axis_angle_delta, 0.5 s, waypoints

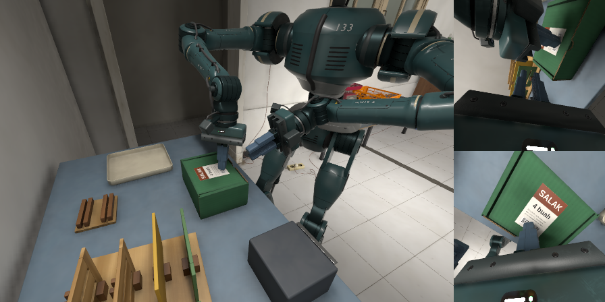R 494 -64 88, 13 5 -99, 43 -90 1, 0. L 474 21 157, 84 -38 -38, -34 15 -93, 13. Base. Camera 866 278 444, -64 -56 -52, -66 75 0

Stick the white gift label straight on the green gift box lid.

right position: -1.7 -4.1 7.0; rotation: 0.09 0.08 0.99 0.6; gripper: 5.1
left position: 5.2 3.2 3.0; rotation: -0.35 0.81 0.47 23.3; gripper: 7.0
base: 0.0 0.0 0.0
